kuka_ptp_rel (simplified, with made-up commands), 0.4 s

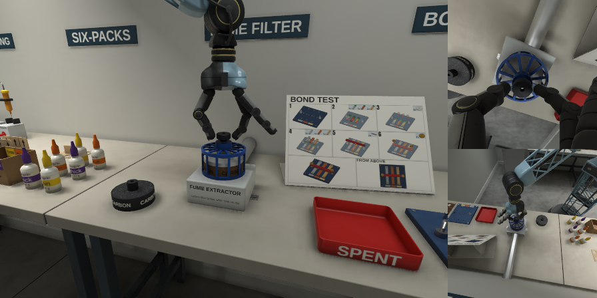R joints -7 63 -16 56 16 63 12, 950 -1 185, 0 0 -100, 94 -33 0, 44, tips 0 -35 176, 30 124 157, 0 32 178, -30 123 159. Torso joints 590. Camera 720 -564 334, 36 88 -31, 93 -38 0

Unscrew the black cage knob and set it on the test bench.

PTP_REL {A1 -3.39, A2 1.20, A3 -8.02, A4 -0.19, A5 8.03, A6 1.50, A7 34.82}
GRIP(43.8)
